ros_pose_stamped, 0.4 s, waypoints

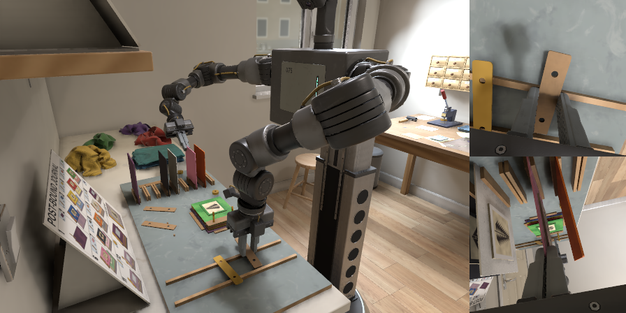R 442 -292 977, 0 82 -57, -100 -1 -1, 1. L 461 224 856, 1 -10 -99, -100 1 -1, 23. Base. Camera 790 785 1371, -43 -83 -36, -88 47 -1
right_pose: {position: {x: 0.4424, y: -0.2925, z: 0.9771}, orientation: {x: -0.630, y: 0.624, z: 0.326, w: 0.328}}
right_gripper: {position: 0.0010}
left_pose: {position: {x: 0.4610, y: 0.2236, z: 0.8564}, orientation: {x: 0.704, y: -0.709, z: 0.038, w: 0.034}}
left_gripper: {position: 0.0228}
base: {forward: 0.0000, left: 0.0000, turn_left: 0.000}

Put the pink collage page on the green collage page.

right_pose: {position: {x: 0.4474, y: -0.2812, z: 1.0173}, orientation: {x: -0.585, y: 0.648, z: 0.349, w: 0.341}}
right_gripper: {position: 0.0000}
left_pose: {position: {x: 0.4465, y: 0.2135, z: 0.8976}, orientation: {x: 0.771, y: -0.634, z: 0.050, w: 0.027}}
left_gripper: {position: 0.0000}
